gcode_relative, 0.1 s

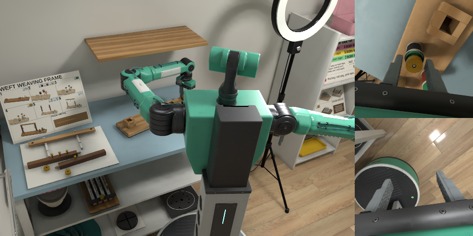R 336 -373 6, 0 0 -100, -16 -99 0, 76. L 657 88 100, 0 -1 -100, 65 76 0, 39. Base. Camera -1032 308 1151, 81 -9 -58, -7 -100 5

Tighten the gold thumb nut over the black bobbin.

T2 G91 G1 X0.0 Y0.0 Z0.0 A0.0 B0.0 C7.0 S38.7
